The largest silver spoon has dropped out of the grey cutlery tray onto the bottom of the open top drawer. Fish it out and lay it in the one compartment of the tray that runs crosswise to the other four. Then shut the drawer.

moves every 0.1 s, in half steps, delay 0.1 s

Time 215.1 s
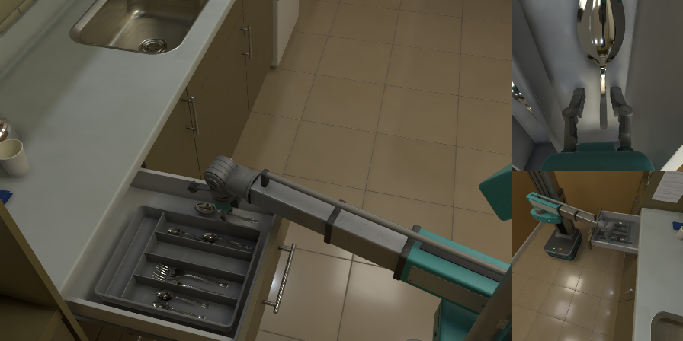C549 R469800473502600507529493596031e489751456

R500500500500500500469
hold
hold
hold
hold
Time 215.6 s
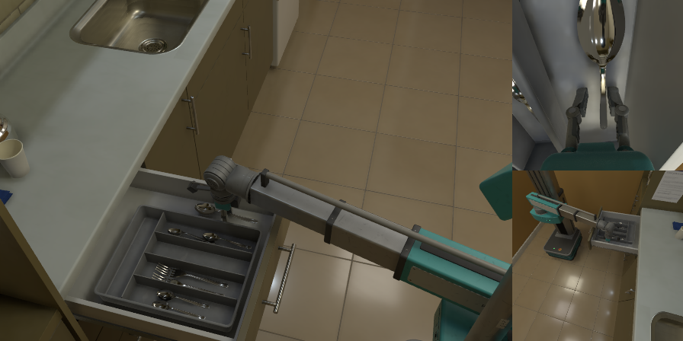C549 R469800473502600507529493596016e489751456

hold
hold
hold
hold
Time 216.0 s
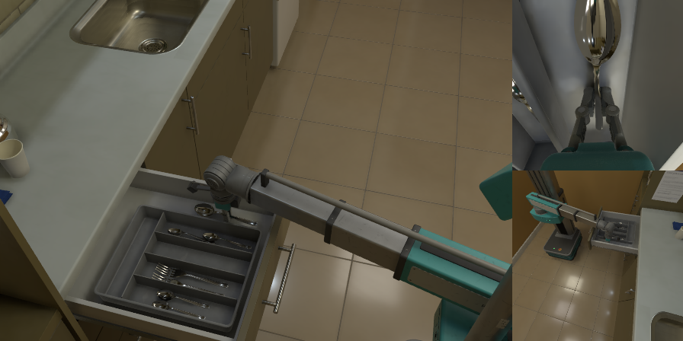C549 R469800473502600507529493596007e489751456

hold
R500496500
R500486500e501486502
R500468500e500470500
R500454500e500458500
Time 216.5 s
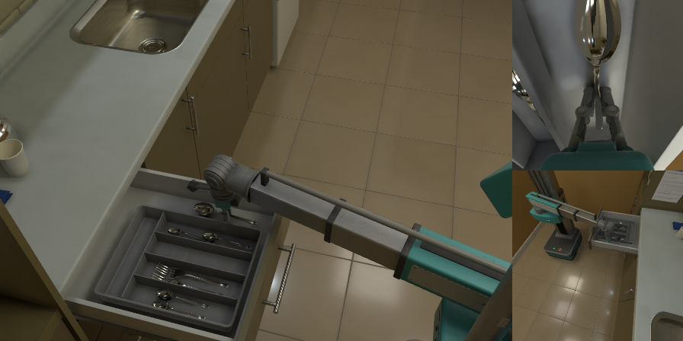C549 R469797473502600507529493596007e489748456

R500446500e500454500
R500446500e500454500
R500450500e500456500
R500462500e501464502
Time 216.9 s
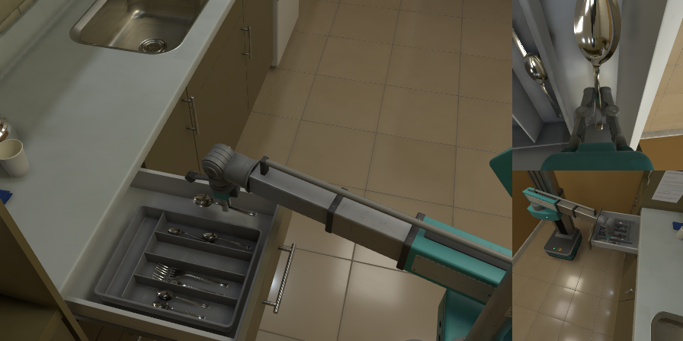C549 R469788473502600507529493596007e489741456

hold
hold
hold
hold
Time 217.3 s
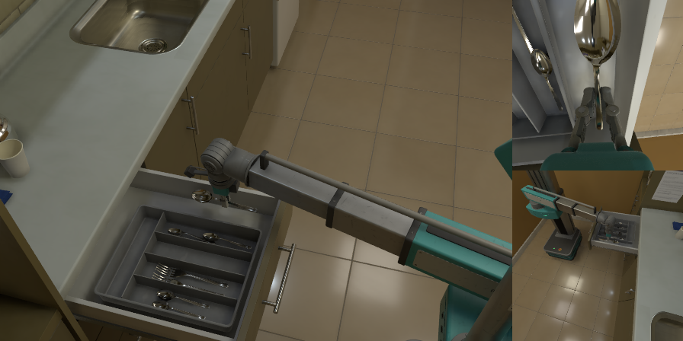C549 R469785473502600507529493596007e489736457

R499500498
R487500493500508500500
R474500487498520501500
R461500478498530501500
R453500476499534503500
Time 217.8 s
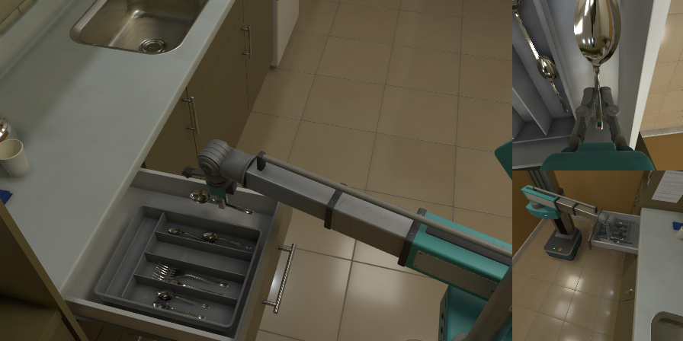C549 R465785471502600506538493592007e484736455

R446500472499538503500
R446500472499538503500
R449500473499538503500
R449500473499538503500
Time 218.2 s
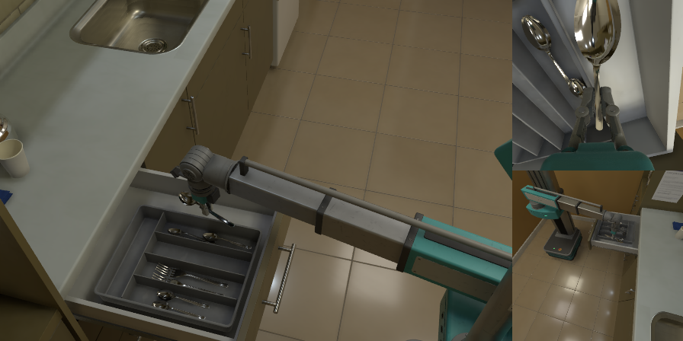C549 R454785465503600505562494578007e474736450

R448500471498538501500
R449500473498538501500
R449500473499538503500
R449500473499538503500
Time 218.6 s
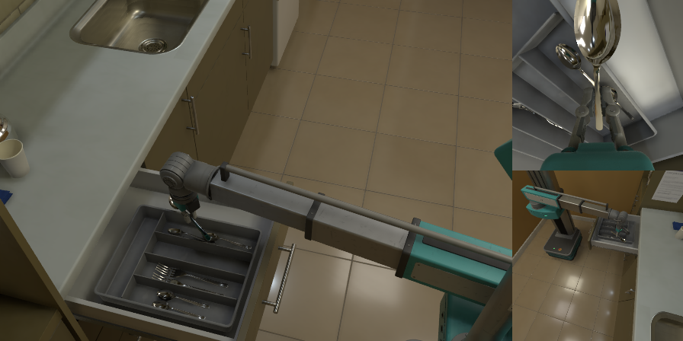C549 R444785460503600503579496561007e465736447

R448500471499538503500
R446500472499538503500
R447500474499538503500
R449500473498538501500
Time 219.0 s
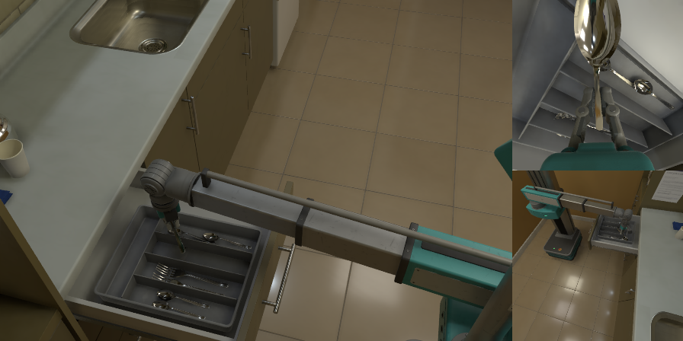C549 R432785454502600502593497536007e455736443

R448500471498538501500
R448500471499538503500
R449500473499538503500
R449500473499538503500
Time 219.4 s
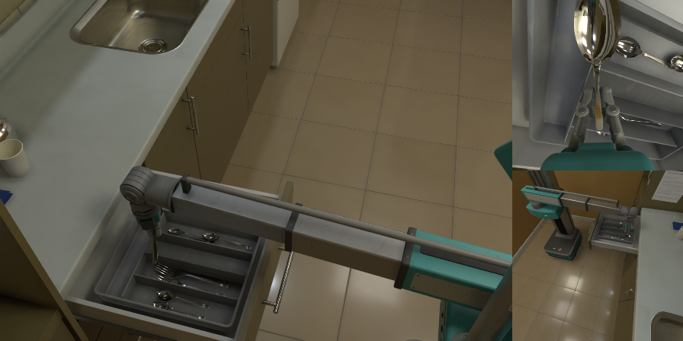C549 R420785448501600501600499504007e442736437

R447500474499538503500
R450500475498536501500
R462500480500528500500
R477500487500518500500
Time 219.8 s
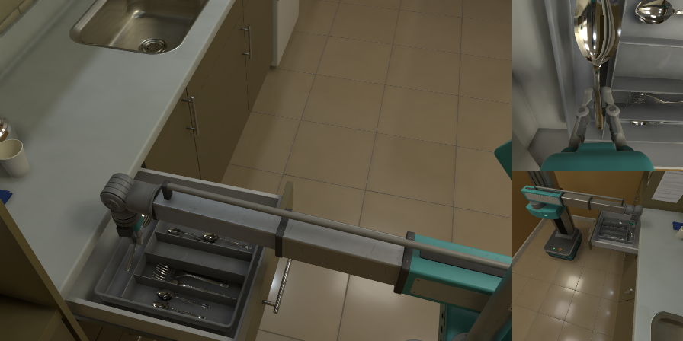C549 R410785443500600500598500480007e434736434

R490500494
hold
hold
hold
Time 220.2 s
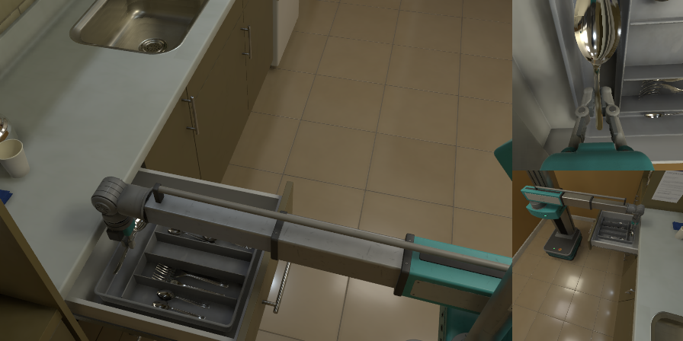C549 R407785441500600500596500472007e431736433

R501504502
R500516500e502516499
R500534500e502532499
R500548500e502544499
R500552500e502546499
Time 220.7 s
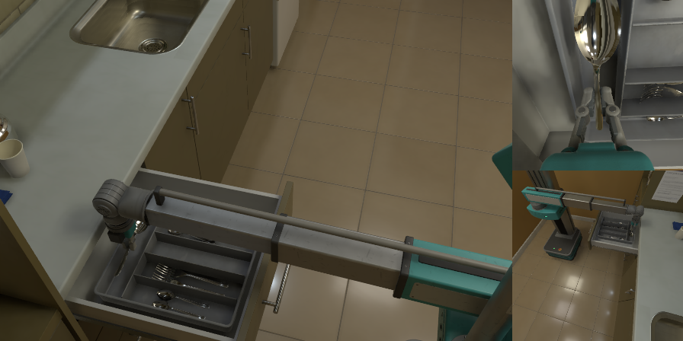C549 R407788441500600500596500472007e431740433

R500548500e502544499
R500538500e502540499
R500520500e502522499
hold
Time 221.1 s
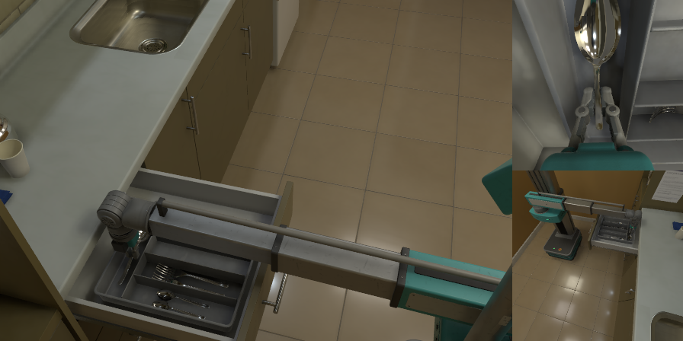C549 R407798441500600500596500472007e431749433

hold
hold
hold
R501500502500502500510
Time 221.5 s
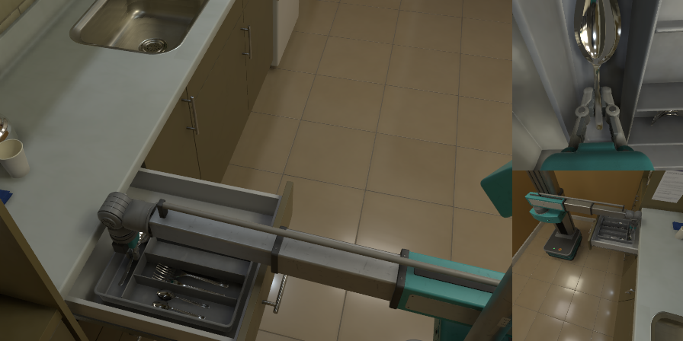C549 R407799441500600500596500472007e431750433

R501500502500502500507
hold
hold
hold
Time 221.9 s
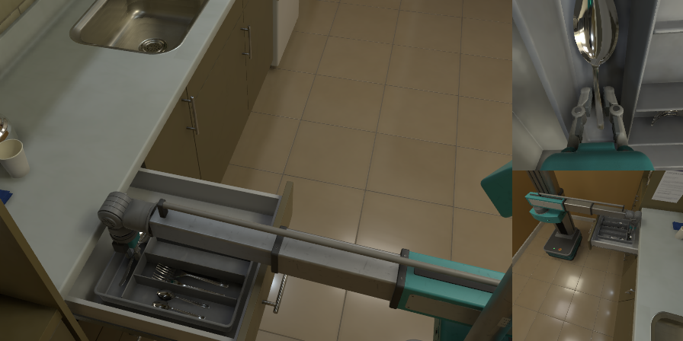C549 R407799441500600500596500471014e431750433

hold
R502500499502500508500
R502500499504500516500
R502496499507500521500
R500494500507500526500
R502490499509498529500
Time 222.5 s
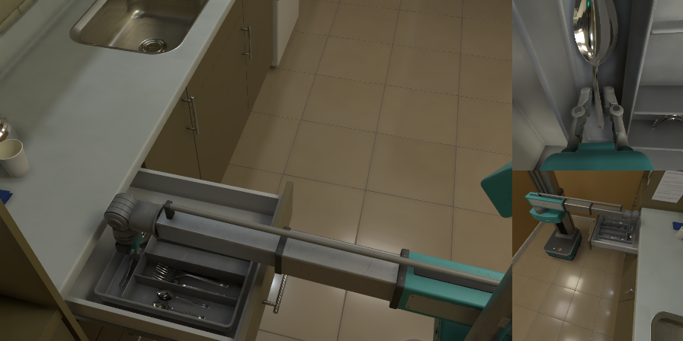C549 R407798441488599504595512472014e438750431

R501488502510500531500
R496486502510500531500
R494482501507500530500
R497480499507500530500
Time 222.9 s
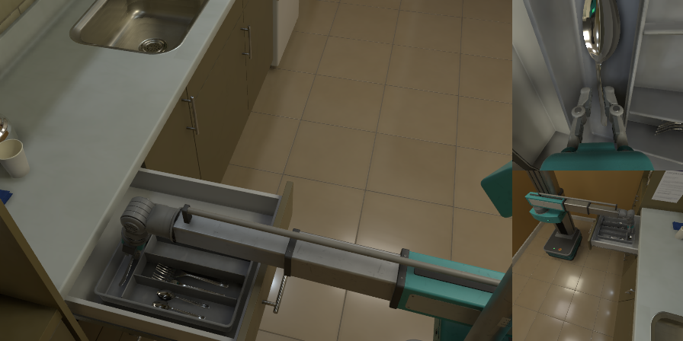C549 R407796441469595510591532473014e446750428

R506476499510500531500
R512472498510500531500
R516468496510500531500
R511466496508500532500
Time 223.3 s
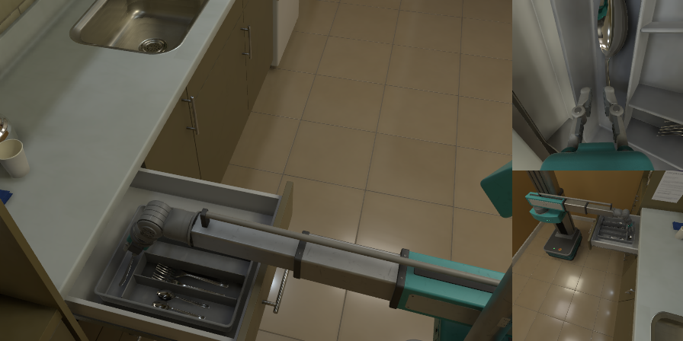C549 R407791441449584515581554476014e457750425

R511466499507498530503
R531470506504490525500
R559472511503482521495
R578470514501478522500
